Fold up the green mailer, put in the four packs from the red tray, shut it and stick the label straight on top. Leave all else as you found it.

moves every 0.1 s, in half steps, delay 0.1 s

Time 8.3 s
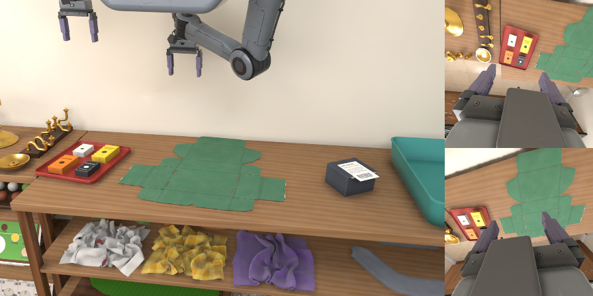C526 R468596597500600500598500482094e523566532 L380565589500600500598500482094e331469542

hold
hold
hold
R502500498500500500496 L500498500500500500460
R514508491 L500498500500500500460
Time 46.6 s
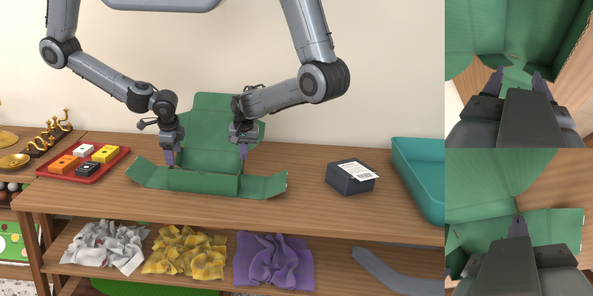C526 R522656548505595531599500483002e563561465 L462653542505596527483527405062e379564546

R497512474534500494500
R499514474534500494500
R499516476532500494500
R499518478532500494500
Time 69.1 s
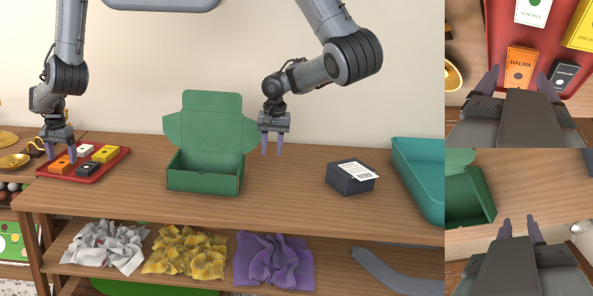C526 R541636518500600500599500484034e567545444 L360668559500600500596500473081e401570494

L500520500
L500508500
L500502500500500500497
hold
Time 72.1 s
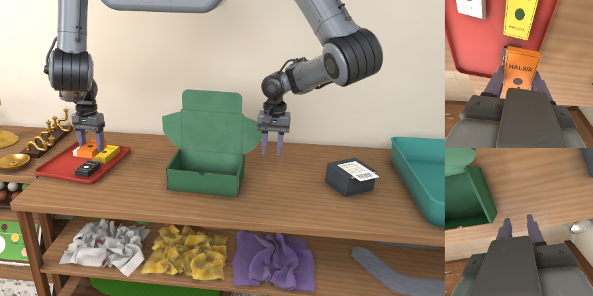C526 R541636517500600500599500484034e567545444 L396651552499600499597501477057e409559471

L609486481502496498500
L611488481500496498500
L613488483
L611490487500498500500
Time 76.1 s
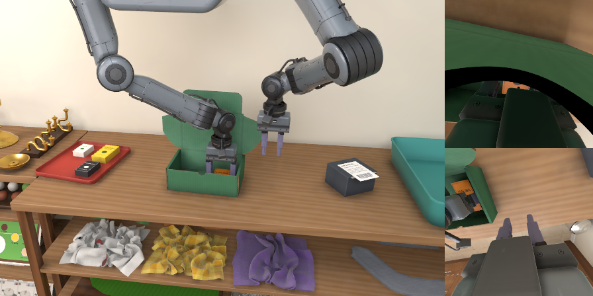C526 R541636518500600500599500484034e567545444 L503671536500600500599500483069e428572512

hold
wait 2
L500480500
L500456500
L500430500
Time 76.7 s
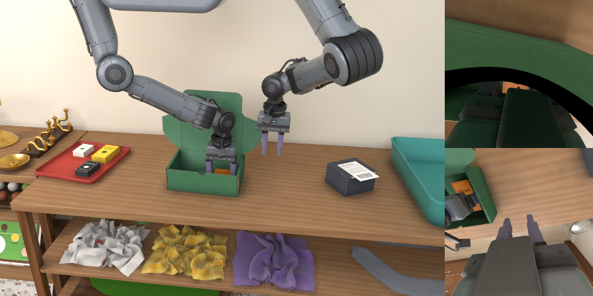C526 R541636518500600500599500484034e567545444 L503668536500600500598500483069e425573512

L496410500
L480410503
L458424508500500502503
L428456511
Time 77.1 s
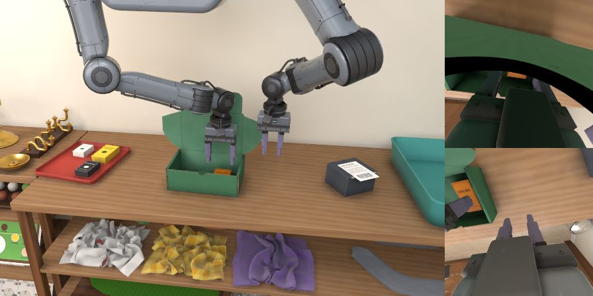C526 R541636518500600500599500484034e567545444 L501652536501600500598499483069e418574513

L405488515500500500505
L393502517
L395502517
L397502517
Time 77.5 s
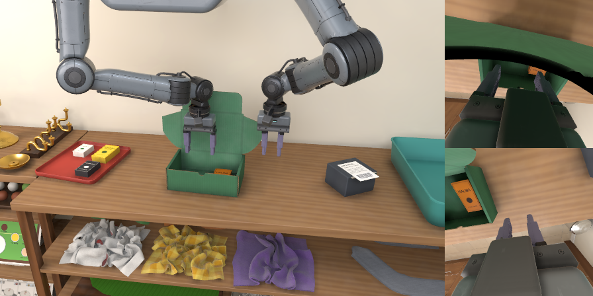C526 R541636517500600500599500484034e567545444 L479646540501600500598499483074e395572509

L397502517500500502504
L397502517
L397502517
L396502513
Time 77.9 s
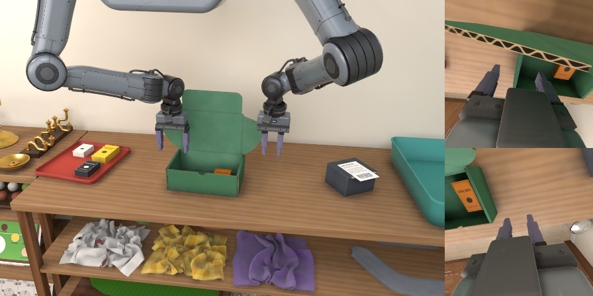C526 R541636518500600500599500484034e567545444 L456646544500600499598500483078e382566496

L396504511500502500500
L396506513
L399508517502504500500
L401512533502504502500e538486454
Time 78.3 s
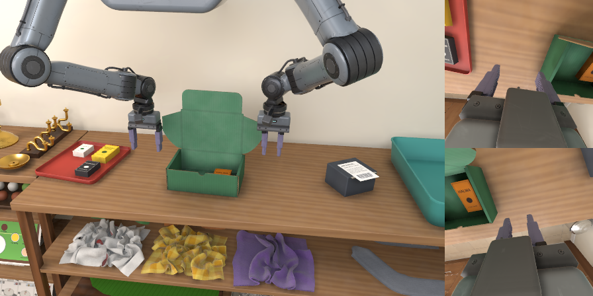C526 R541636517500600500599500484034e567545444 L433647546501600499598499481078e385558477

L406518549500504502500e551506484
L415520562500504502500e561522509
L423520568500504500500e556532531
L429522573500504500500e543538552
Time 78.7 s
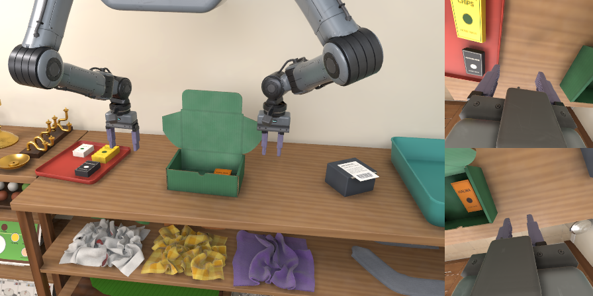C526 R541636518500600500599500484034e567545444 L414651557500600500597500477078e398562478

L430522577500504502500
L432522577500504502500
L433520573500504500500
L449516559
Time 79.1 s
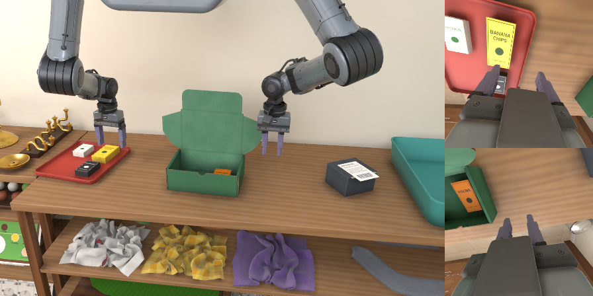C526 R541636518500600500599500484034e567545444 L400656572500600499597500475078e402568489

L466510538
L483506517
L494502506
hold
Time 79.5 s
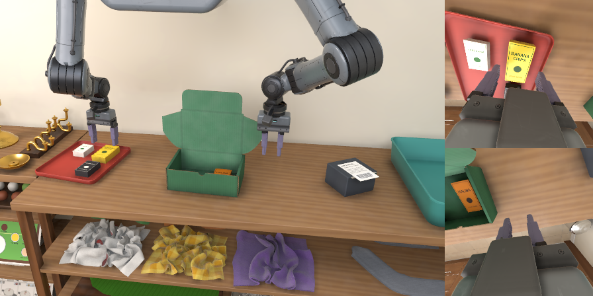C526 R541636518500600500599500484034e567545444 L392659581500600499596499474078e401572500

hold
L500512498500502500500
L500526500
L500540500
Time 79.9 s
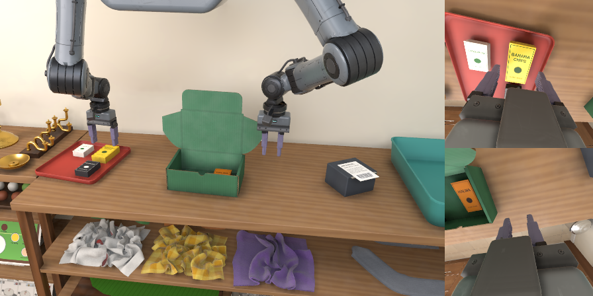C526 R541636518500600500599500484034e567545444 L392661581500600499596499473078e399572500

L498546500
L498540500
L500530502502500500497
L500518500
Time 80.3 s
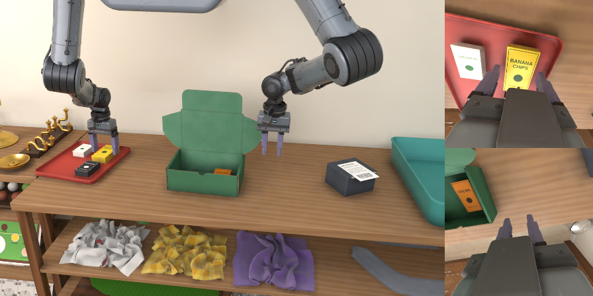C526 R541636518500600500599500484034e567545444 L392669581500600499596500473078e397572503

L500508498
hold
hold
L500500500500500500497
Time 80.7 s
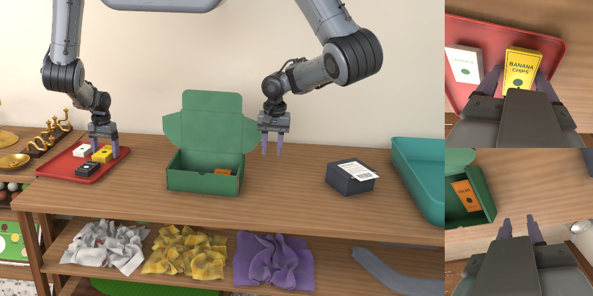C526 R541636518500600500599500484034e567545444 L392671581500600500596500473075e396572504

hold
L500500500500500500497
hold
L500500500500500500497
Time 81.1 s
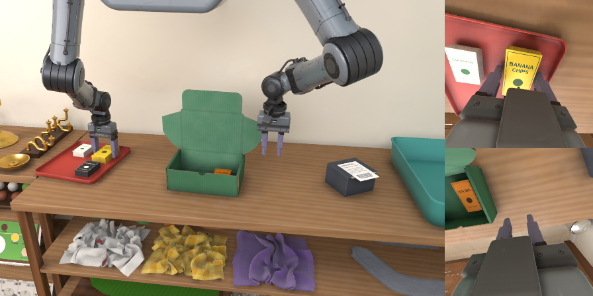C526 R541636518500600500599500484034e567545444 L392671581500600500596500473070e396572504

hold
L500500500500500500497
hold
L500500500500500500497
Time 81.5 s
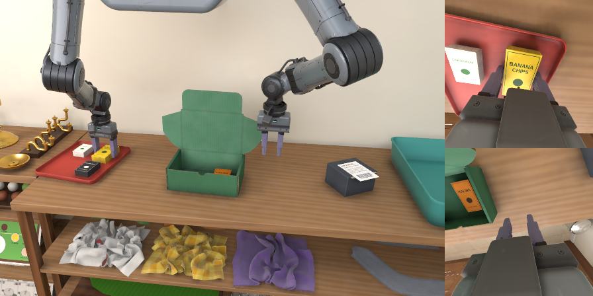C526 R541636518500600500599500484034e567545444 L392671581500600500596500473064e396572504

hold
L500500500500500500497
hold
L500500500500500500497
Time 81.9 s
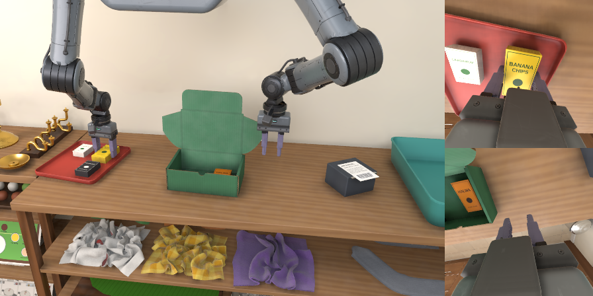C526 R541636518500600500599500484034e567545444 L392671581500600500596500473058e396572504

hold
L500492500
L500474500
L504452496
L511428485
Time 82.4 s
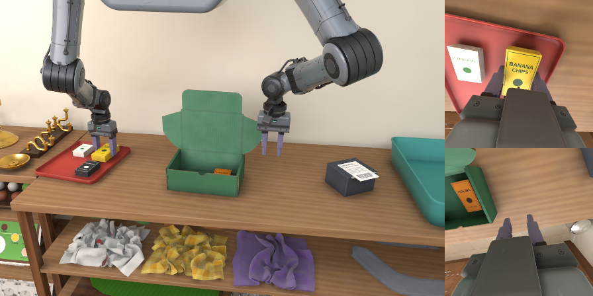C526 R541636518500600500599500484034e567545444 L392669581500600500596500473057e396572503

L527424471500498500500
L548448448498496500500
L565470429498496500500
L570480421500496500500
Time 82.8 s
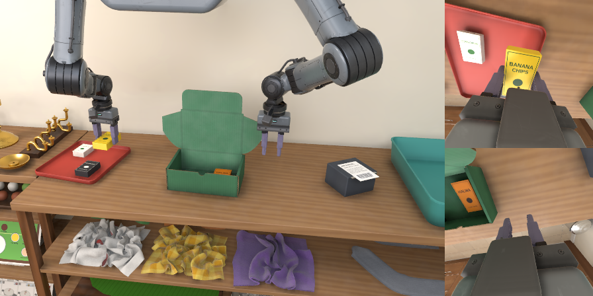C526 R541636518500600500599500484034e567545444 L400654573500600500597500475057e403568487

L570484423500496500500
L571484427500496500500
L577484430500494500500
L583486438
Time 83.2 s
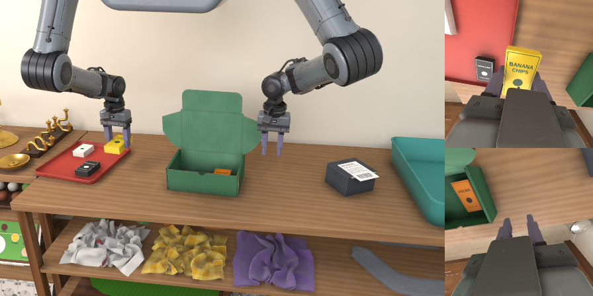C526 R541636518500600500599500484034e567545444 L415650556500600500598500478057e392559475

L590488452500496500500
L597490467500496498500
L603492481500496498500
L607496487
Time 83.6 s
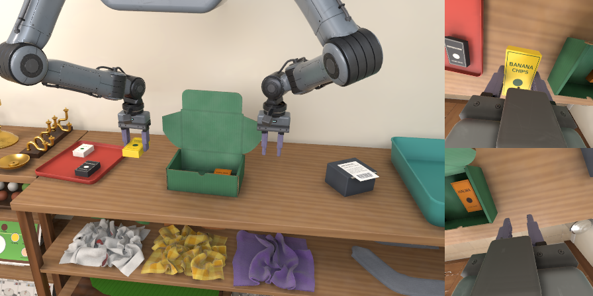C526 R541636518500600500599500484034e567545444 L436647546500600500598500482057e380561485

L608500489498498500500
L605502485
L605502483
L605502483
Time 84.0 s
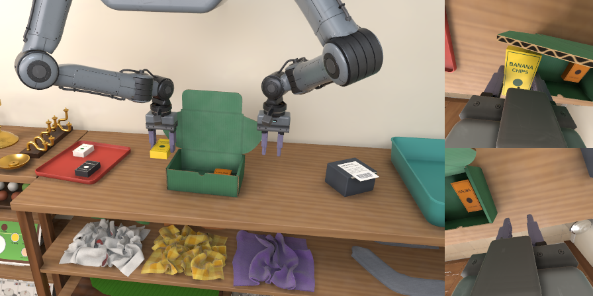C526 R541636518500600500599500484034e567545444 L459647543499600500599501483057e386569502

L596504487
L572502489
L544502492
L520500497
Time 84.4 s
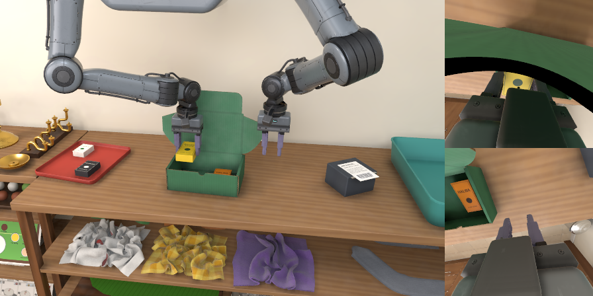C526 R541636518500600500599500484034e567545444 L476648541500600500599500483057e395572509

hold
hold
hold
hold
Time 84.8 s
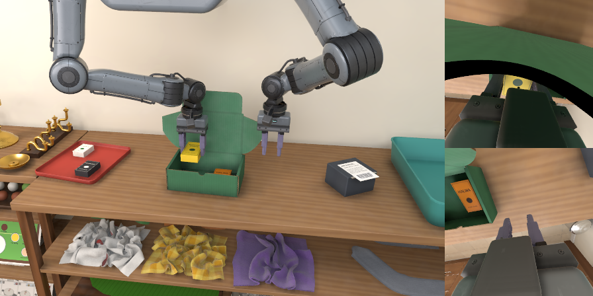C526 R541636518500600500599500484034e567545444 L478648541500600499599500483057e398573510

L500514500
L500530498
L500552498
L500570500
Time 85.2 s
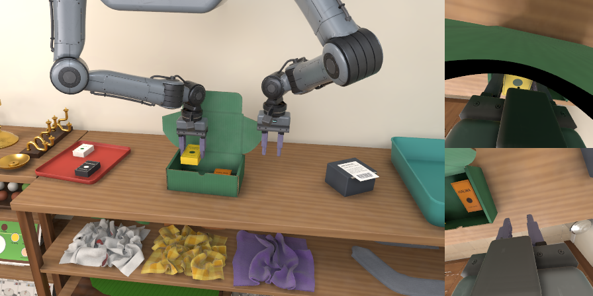C526 R541636518500600500599500484034e567545444 L478653540500600499599500483057e400573507

L500574500
L500566498
L500548500
L498530500502500500512
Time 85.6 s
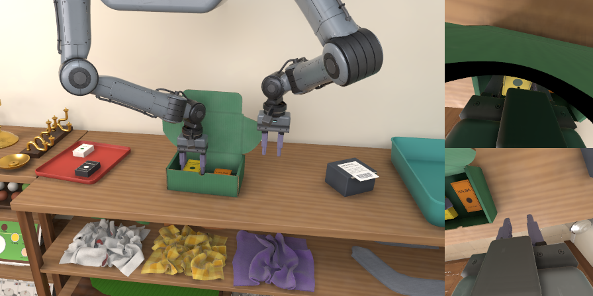C526 R541636518500600500599500484034e567545444 L478668540500600499599500483057e407573506

L500514500
L500506500
hold
hold
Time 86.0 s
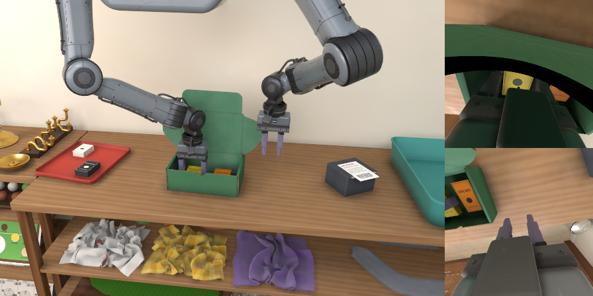C526 R541636518500600500599500484034e567545444 L478671540500600500599500483069e408573506

hold
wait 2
L498478500
L500452500
L500426500
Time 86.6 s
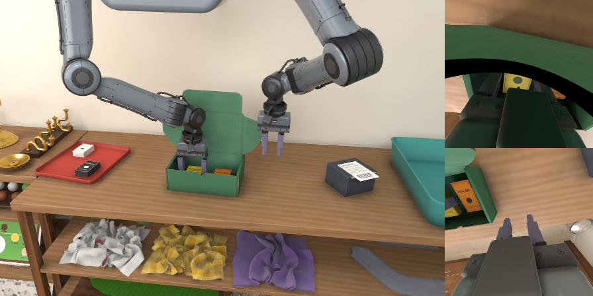C526 R541636518500600500599500484034e567545444 L478666540500600500599500483069e405573506

L496406500
L474412503
L446430507
L418462508
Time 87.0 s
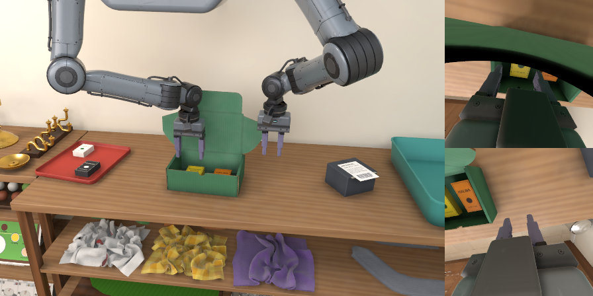C526 R541636518500600500599500484034e567545444 L473648541500600500599500483069e393572508

L398490511
L390502511
L390504511
L392504509500502500500
